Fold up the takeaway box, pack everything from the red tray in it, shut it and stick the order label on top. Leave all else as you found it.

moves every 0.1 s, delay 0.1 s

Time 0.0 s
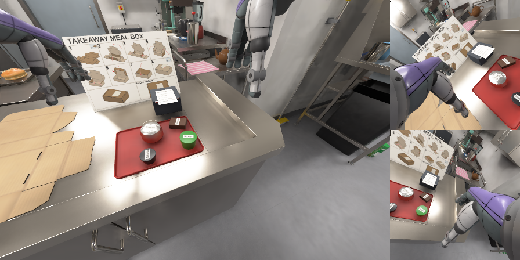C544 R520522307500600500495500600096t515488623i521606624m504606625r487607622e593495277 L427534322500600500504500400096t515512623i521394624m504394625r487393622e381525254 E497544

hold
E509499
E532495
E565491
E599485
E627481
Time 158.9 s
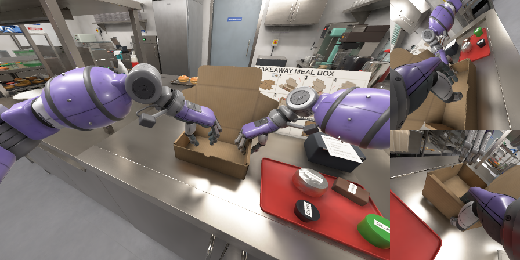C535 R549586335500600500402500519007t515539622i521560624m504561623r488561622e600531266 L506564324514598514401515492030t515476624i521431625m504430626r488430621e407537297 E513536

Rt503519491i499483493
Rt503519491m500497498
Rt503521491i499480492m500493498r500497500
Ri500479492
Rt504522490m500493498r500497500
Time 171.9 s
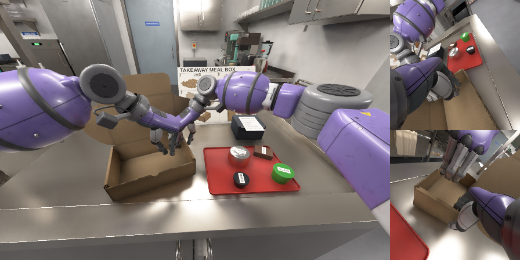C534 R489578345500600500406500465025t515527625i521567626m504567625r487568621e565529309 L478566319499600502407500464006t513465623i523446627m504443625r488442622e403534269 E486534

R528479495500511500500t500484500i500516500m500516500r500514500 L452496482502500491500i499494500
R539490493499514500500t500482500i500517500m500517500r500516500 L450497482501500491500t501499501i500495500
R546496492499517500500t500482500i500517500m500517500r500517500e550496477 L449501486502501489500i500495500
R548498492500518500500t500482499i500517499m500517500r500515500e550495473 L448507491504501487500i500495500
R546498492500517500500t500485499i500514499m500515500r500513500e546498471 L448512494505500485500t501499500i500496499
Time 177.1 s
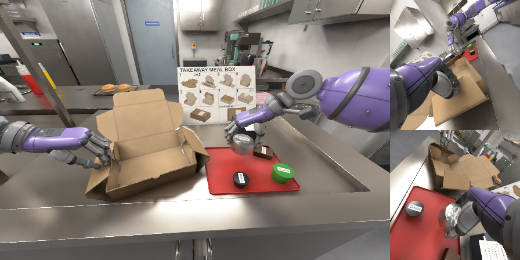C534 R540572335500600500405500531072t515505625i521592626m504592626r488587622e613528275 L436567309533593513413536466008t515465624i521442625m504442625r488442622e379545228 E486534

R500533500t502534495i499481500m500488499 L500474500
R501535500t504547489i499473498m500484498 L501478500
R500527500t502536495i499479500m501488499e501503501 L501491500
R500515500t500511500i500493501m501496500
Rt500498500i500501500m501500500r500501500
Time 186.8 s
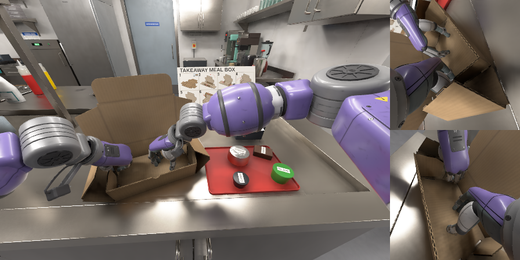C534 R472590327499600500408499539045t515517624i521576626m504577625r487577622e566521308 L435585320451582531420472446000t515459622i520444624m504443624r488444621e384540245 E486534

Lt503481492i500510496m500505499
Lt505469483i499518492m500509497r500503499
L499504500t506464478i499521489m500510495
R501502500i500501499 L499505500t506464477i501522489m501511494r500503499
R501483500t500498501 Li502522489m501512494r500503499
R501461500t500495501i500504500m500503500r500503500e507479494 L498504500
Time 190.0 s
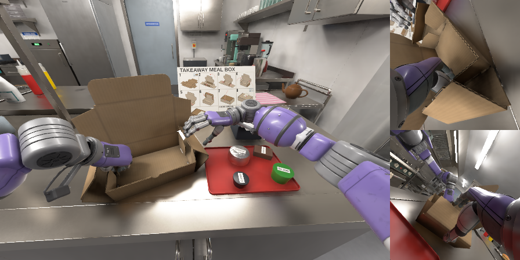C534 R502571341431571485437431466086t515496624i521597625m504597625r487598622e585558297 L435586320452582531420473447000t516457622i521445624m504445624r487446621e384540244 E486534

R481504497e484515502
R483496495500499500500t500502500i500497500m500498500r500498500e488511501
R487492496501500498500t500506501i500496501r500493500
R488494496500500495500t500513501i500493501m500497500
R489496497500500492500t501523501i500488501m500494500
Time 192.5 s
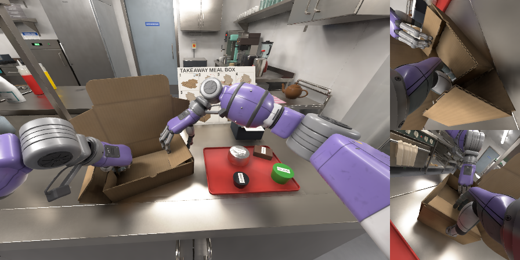C534 R485578336487599495409486461057t515513625i521583625m504585626r487583622e569545308 L435586320452582531420473447000t516457622i521445624m503446624r488449620e384540245 E486534

R499508500502500495500t502525492m500490498 Lt502464477i498523489
Rt500513497m500492500r500492500
Rt499504500i500495499m500498501r500490499
Rt499500501i501498500m500500501
Rt499498501i501500501m500502501
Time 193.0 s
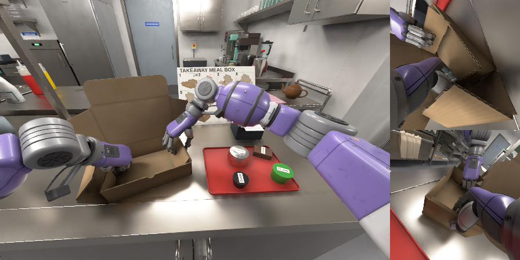C534 R486581337498600500408498461025t516529623i520569624m504570624r487573622e567544308 L435586320451582531420473446000t516457622i521444625m503447624r488450620e384540245 E486534

Rt500501500i500499500r500499500
R500504501500499499500t500509498i500496499m500499500
R501505502t501516496i500492498m500496499
R502505502i500492498
R502506502500500499500t501517495i500488497m500493498r500496500
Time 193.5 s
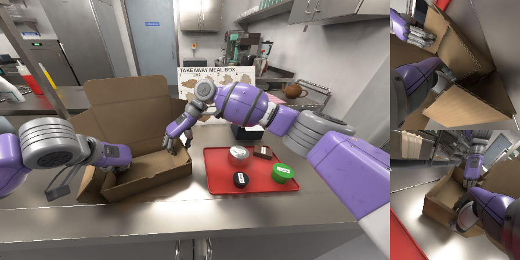C534 R486582337499600500408499460027t515528623i521569624m504571625r487569621e566544308 L435586320451582531420473446000t516457622i521444625m503447624r488450620e384540245 E486534

R502507503i499487497
R502508503m500493498r500497499
R503509504500499500500r500497499
R504511504
R505512505
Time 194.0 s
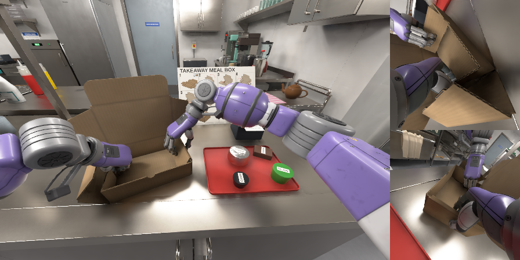C534 R487582338499600500409499459022t516531623i521568624m504569624r487567621e566544309 L435586320451582531420473446000t516457622i521444625m503447624r488450620e384540245 E486534

R505513505500500499500t501515495i500489498m501494499 Lt502464477i499524488r500501500
R505513505
R505513505
R504515505
R504516504
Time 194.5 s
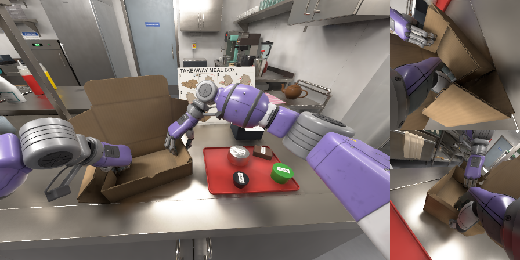C534 R487583338498600500409498458022t516532622i521569625m504569624r487567621e567545309 L435586321452582531420473446000t515457622i520444625m503446624r488449621e384540245 E486534

hold
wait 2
R502508502t500507498i499494499m500497499r500499500
R500501499500502497500t500501500i500499500m500499500r500500501
R499501499500502498500t500499500i500501500m500501500r500501500
R500501500t500499500i500502500m500502500r500502500
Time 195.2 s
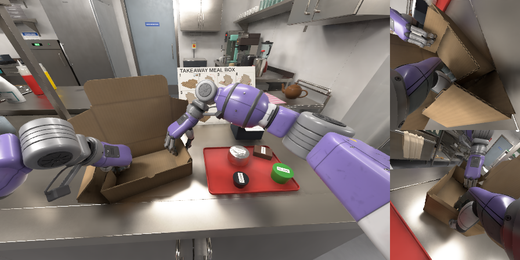C534 R487582338499600500409499459023t516531622i521569625m504569624r487568622e567545308 L435586320452582531420473446000t515457622i520444625m503447624r488450620e384540245 E486534

Rt501499500i500502500m500503500r500502499
Rt501499500i500503500m500503500r500503500
Rt501498500m500503500r500503500
Ri500502500
Rt500499500
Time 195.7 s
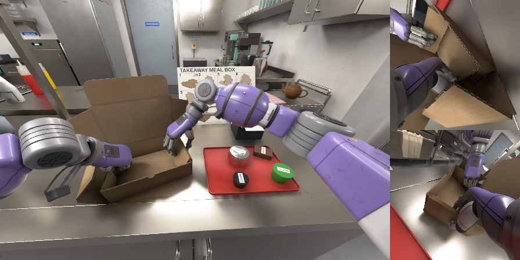C534 R487582337500600500408500460030t516528623i521573625m504574625r487571621e567545308 L435586320452582531420473446000t516457622i520444625m503447624r488450620e384540244 E486534

R500500500t500497500i500502500m500501500r500502500
R499497500t499493501i500504500m500503500r500505500e500494501
R499493500t499492501i500504500
R499490500t499491501i500505500m500505500r500505500
R499490500i500502501m500504501 Lt501464477i500525487m501507496
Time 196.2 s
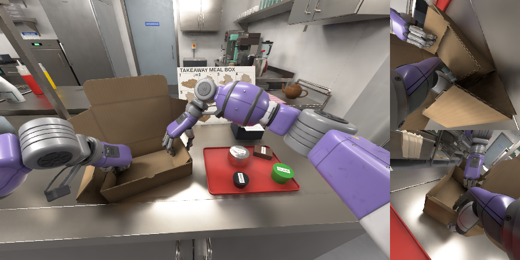C534 R487581337500600500408500460041t516522623i521578625m504577625r487576621e567543308 L435586320452582531420473446000t515457622i520444625m503447624r488450620e384540244 E486534

R499487500t500493501i500504501m500506501r500505500
R500485501i500502500m500503500r500503500
R501483501t500494501i500504500m500503500r500505500
R501484501t500496500m500501500
R501490500i500501500
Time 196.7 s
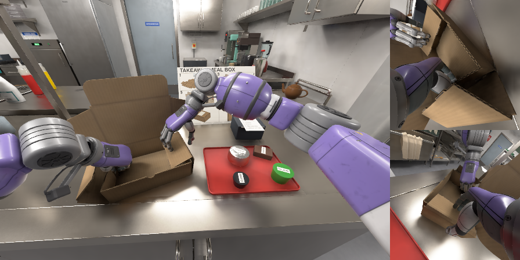C534 R487574337500600500408500460056t515512625i521583626m504584625r487582621e566540309 L435586320452582531420473446000t515457622i520444625m503447624r488450620e384540244 E486534

R500497500
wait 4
R500501501m499500500
hold
hold
hold
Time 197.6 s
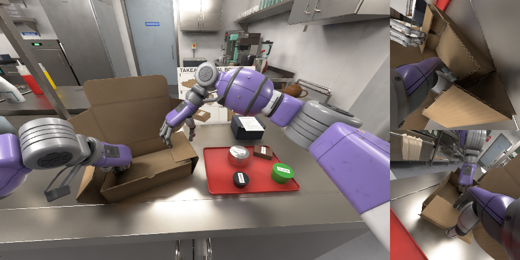C534 R487571337500600500408500460060t515510624i521584626m504584625r487585621e566539309 L435586320452582531420473446000t515457622i520444625m503447624r488450620e384540244 E486534

R501502501499501502500t500498500i500502500m500503500r500502500
R502502502498501505500t500497500i500503500m500504500r500503500
R504501502497500506500t500496500i500504500m500506500r500504500
R504501501497500506500
R502502501496500508500
R501504501495500511500m500499500
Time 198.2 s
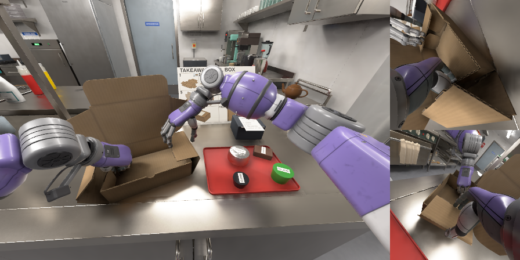C534 R488572338492600497408491461068t515506624i521588626m504590625r487588621e569541308 L435586320452582531420473446000t515457622i520444625m503447624r488450620e384540244 E486534

R501504501495500513500
R501505500495500513500i500499500m500497500r500499500
R497506499495500511500t500506501m500499500r500495500
R495503499495500510500t500510500i499496500m500499500e503510497
R494500498495500509500t500510500
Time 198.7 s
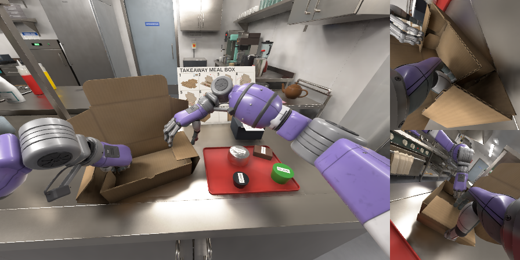C534 R488573338474596490412472462070t515503624i521588626m504588625r487588621e572549306 L435586320452582531420473446000t515457622i520444625m503447624r488450620e384540244 E486534

R495500498496500508500t500510500i500495500m500498500r500498500
R496500499498500505500t500498500i500501500r500502500
R498500499i500502500
Rt500496500i500502500
hold
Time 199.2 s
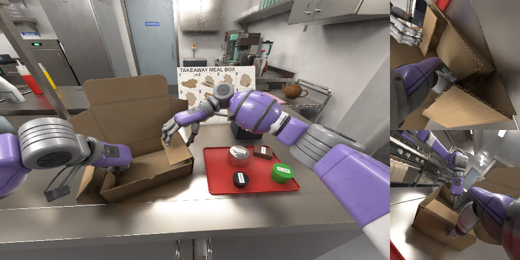C534 R485572336462591484416459464062t515509624i521585626m504586625r487585621e572552305 L435586320452582531420473446000t515457622i520444625m503447624r488450620e384540244 E486534

Rt500502500i500498500m500497500r500498500
R500502501501500497500t500504500i500499500m500499500 Lt501464477m501506497
R500503501502500494500t500502500i500499500m500498500
R500503500503500493500t500501500r500497500
R500503499504500492500t500502500i500498500
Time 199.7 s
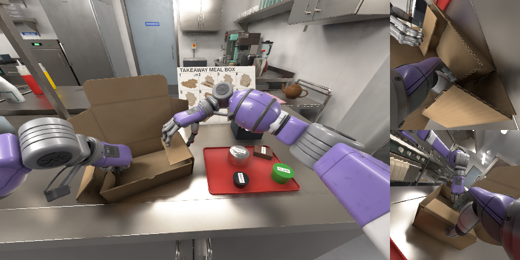C534 R485573337466593485415463464060t515510624i521584626m504584625r487584621e572551305 L435586320452582531420473446000t515457622i520444625m504446624r488450620e384540244 E486534

R499503499505500490500m500499500
R498503499505500487500m500498500
R497504499506500486500t500503500i500499500m500499500
R496504499506500486500i500499500m500499500
R497505499506500487500i500498500m500499500
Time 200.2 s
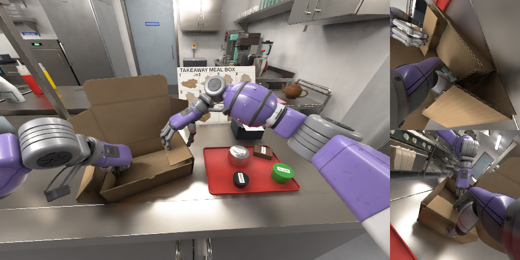C534 R486575336482598492410480462056t515511624i521583626m504583625r487582621e569545307 L435586320452582531420473446000t515457622i520444625m504446624r488450620e384540244 E486534

R499506500505500488500t500499500i500499500e491487504
R500507501504500489500e492488503
R500506501504500490500
R500504501503500494500m500498501
hold
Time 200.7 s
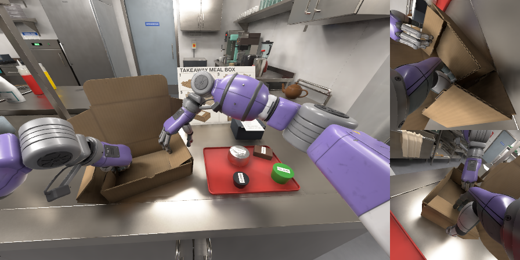C534 R486577336504600502408505461055t515512624i521581626m504583625r487582621e565540309 L435586320452582531420473446000t515457622i520444625m504446624r488450620e384540245 E486534

hold
hold
R503508502499500501500t500501500
R505514504499500502500t500502500i500498500m500496499r500498500
R505514504499500502500t500504500m500498499r500494500
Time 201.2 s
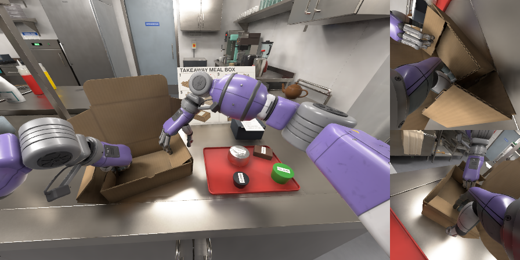C534 R486578337506600503408506461054t515512624i521581626m504582626r487582621e565540309 L435586320452582531420473446000t515457622i520444625m504446624r488450620e384540245 E486534

R503509503499500502500t500507499i500496499m500498499
R502505502499500502500
R503505502499500502500t500506500i500495500m500497500r500497500
R503505502499500502500t500504500m500496500r500497500
R503504501499500502500t500504500i500495500r500496500
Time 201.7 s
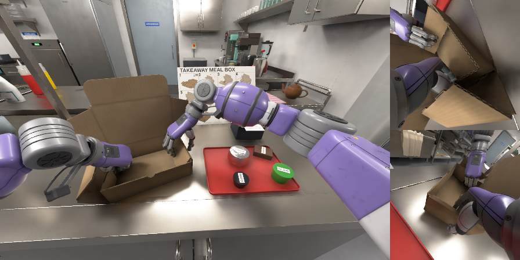C534 R488583338502600501408502460045t515519624i521578625m504580625r487576621e567543308 L435586320452582531420473446000t515457622i520444625m504446624r488450620e384540245 E486534

R502503501t500504500i500495500m500496500r500496500
Rt500496500i500499500m500498500r500502500 Lt500464477i499526486
hold
hold
Li498524487m501505498r499500500
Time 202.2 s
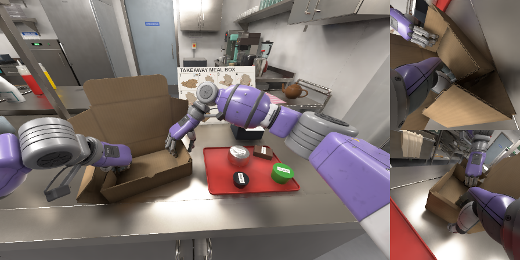C534 R489584338500600500408500460038t515522624i521575625m504575625r487574622e568545308 L435586320452582531420473446000t515457622i521444625m504446624r488450620e384540244 E486534

Rt500502500m500501500r500497500
Rt500503500i500498500m500499500r500494500
R500501500t500508499i500495499m500498499 Lr500499501
Rt501512498i500492499m500496499r500498500
R501502501r501498499
R501502501t501508498i500494499m500498500r501497499 Lr501501499
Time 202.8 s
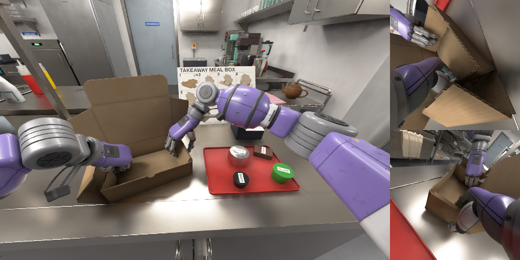C534 R488584338500600500408500460031t515526623i521572625m504573624r487571622e568545308 L435586320452582531420473446000t515457622i521444625m505446624r487448621e384540244 E486534

Rt500501500i500498499r500498500
R500501501t500502500i500497499m500499500
R500502501t500503499i500496499r500499500 Lr501505498
Rt500508498i500492499m500495500r500498500
Rm500495500
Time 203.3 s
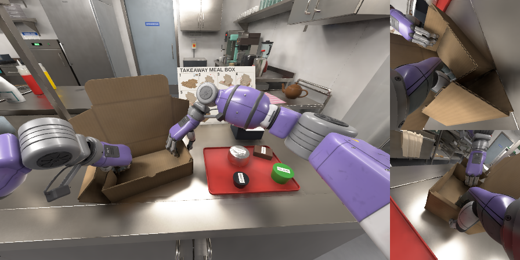C534 R489585338500600500408500460022t516533622i521569624m504571624r488569621e568545308 L435586320452582531420473446000t515457622i521444624m505446624r488449621e384540244 E486534

R501501500t500507499i499493499m500495500 Lr500502499
R500501500t500507499i499494499m500496500r500498500
Rt501507499i500494499
R499501500t501508498i500494499m500497499
Rt501509497i500494498m500497499r500498500
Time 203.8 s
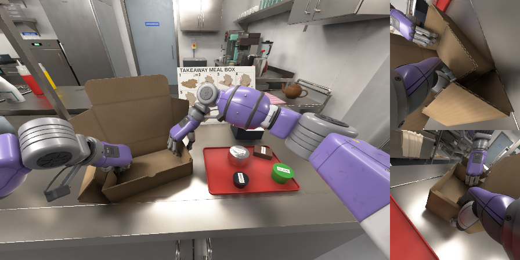C534 R489585338500600500408500460012t516537622i521563624m504564624r488566621e568545308 L435586320452582531420473446000t515457622i521444624m505446624r487449621e384540244 E486534

Ri500494498m500497499
Ri500494499
Rr500498500
Rt501509497m500498500
hold
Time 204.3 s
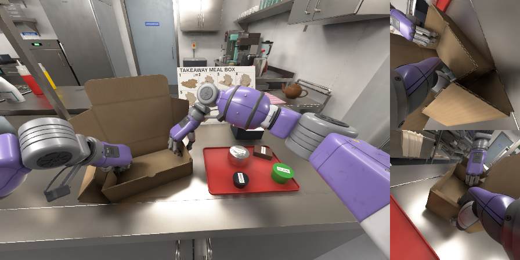C534 R489585338500600500408500460007t516538622i521559624m504561623r488564621e568545308 L435586320452582531420473446000t515457622i521444624m505446624r487449621e384540244 E486534

Rt501510497r500498500
R498503500
R498504500i500496499m500499500
R498506499i500495499m500498500r500498500
R498507499
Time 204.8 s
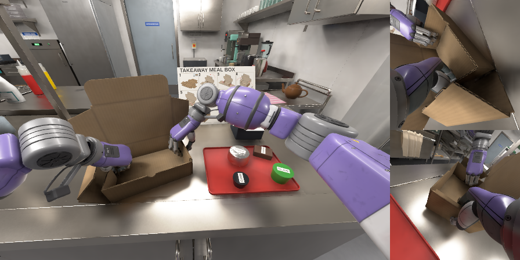C534 R489585338500600500408500460006t516539622i521559624m504560624r488561621e568545308 L435586320452582531420473446000t515457622i521444624m505446624r487449621e384540244 E486534

Lt501464477r500501500
Rt501510497r500498500
hold
Lr500499500
R499505500500499499500t501508498i499497499
R498505499501499496500t500506498i499498499m500501500
R498506499503500493500t500505499i500499500 Lr501505498
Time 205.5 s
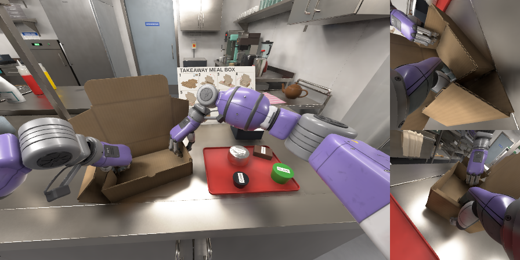C534 R489586338500600500408500460005t516538622i521558624m504559624r488559621e568546308 L435586320452582531420473446000t515457622i521444624m505446624r487448621e384540244 E486534

Rt500504499
Rt501506499m500499500 Lr501503499
R499502500 Lr500501500
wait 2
Rt501508497i500498499m500499500 Lt500472485i498519491m500504498r500500499
Rt501509497i499497499m500498500 Lt499490496i500507497m500502499r501500500
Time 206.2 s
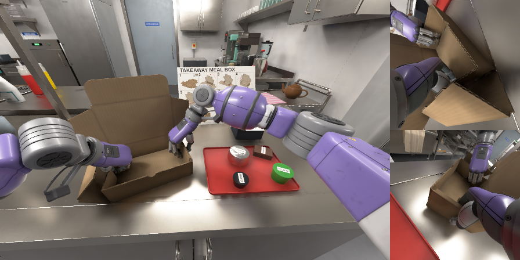C534 R489587338506600503409507460007t516537623i521559625m504559624r488558621e566544308 L435586320452582531420473446000t515457622i521444624m505446624r487449621e384540244 E486534

Lt499500500i498499500m500499500r500499500
Rt501510497 Lt499500499i496497500m500498500r500498500
Lt500500499i499497500m500497500r500498500
Lt500501499i500497500m500497500r500497500
Ri500496499 L500499500
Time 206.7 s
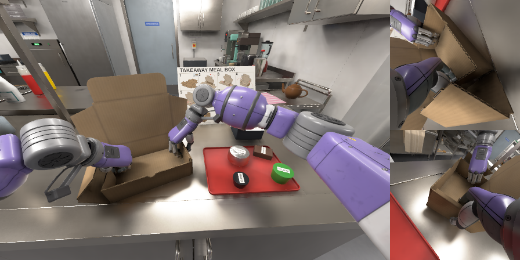C534 R489587338506600503409507460006t516538623i520558625m504559624r488558621e566544308 L435587320451582530420472446003t515461622i522442624m505444624r488447621e384540244 E486534

L501487497
L503473495i500501500
L505463493497501496500i500502500
Rm500498499 L509462492494501492500t500506501i500497501m500495501r500493500
L521467493493502489500t500513502i499491501m500489501r500487500
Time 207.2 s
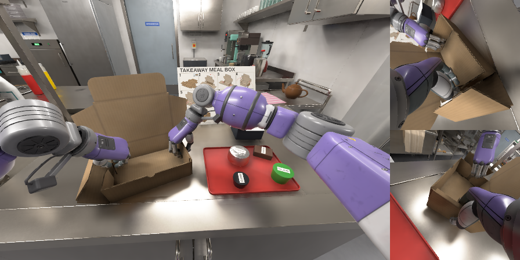C534 R489587338506600503409506460005t516538623i521559625m504559625r488558621e566544308 L437576317454584528419474448005t515462622i522441625m505442624r488445621e384537244 E486534

L534478495494504488500t500512502i499490501r500487501e507491514
L546486496495505487500t500508501e510495519
L550491496496505487500t500502501i500499500m499499501r500498500e514497522
L553492497496505487500t500504500i500497499m499497500r500497500
L552495500496505488500t500503500i500497500
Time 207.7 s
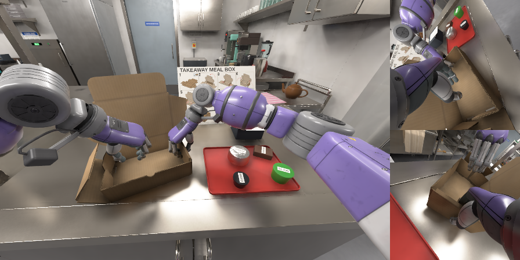C534 R489587338506600503409507460005t516538623i521559625m504559624r488559622e566545308 L458567314475594523411487456028t515475624i521432626m504431625r488431622e388533252 E486534

L553499506496504489500
L551502513496502491500
L550508518496501492500
L545513519496501494500e530507528
L526511513
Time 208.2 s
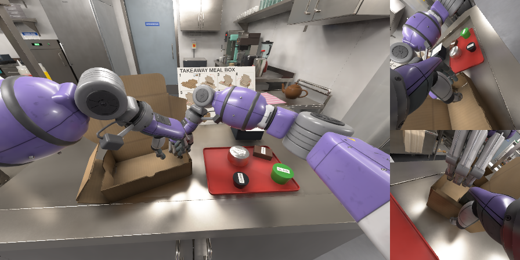C534 R489587338506600503409507460005t516538623i521559625m504559624r488559622e566545308 L482567318491598516408498461034t515477624i521428626m504429625r488429622e401536267 E486534

L510504506
hold
hold
L498503500498500499500
L497505501497500498500
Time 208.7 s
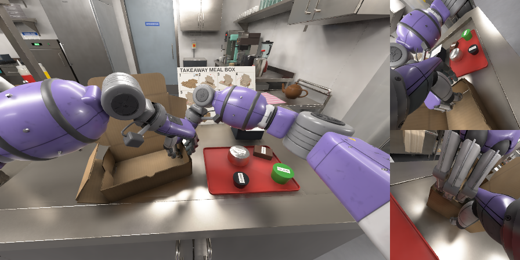C534 R489587338506600503409506460005t516538623i521559625m504559624r488559622e566545308 L489569321494599514408500461034t515477624i521428626m504429625r488429622e406536272 E486534

L497507501497500499500
L499506501
Rt502510497r500500501 L500507500
L499509500
L499509500
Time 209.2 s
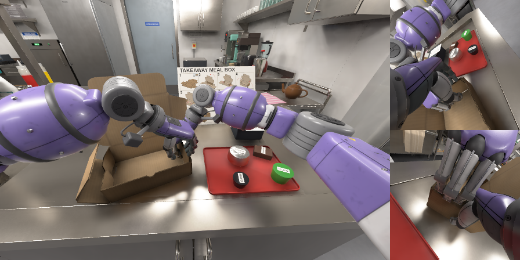C534 R489587338506600503409506460005t516539623i521559625m504559624r487559622e566545308 L489571322496599512408501461033t515477624i521429625m504429625r488429622e406538272 E486534

Rm500498500r500498499
Li501499500
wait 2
Lm500500501
Lm500500502
L498504500498500502500
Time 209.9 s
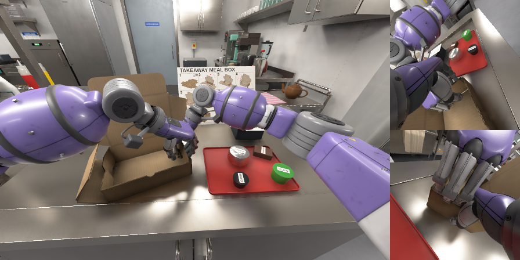C534 R489587338506600503409506460005t516539623i521559625m504559625r487559622e566545308 L489572322497599512408501462034t515477624i521428625m504429624r488429622e406539271 E486534

L498502500497500503500m500499502
L498501500497500503500i500501501
L498499500497499503500
hold
L498500500
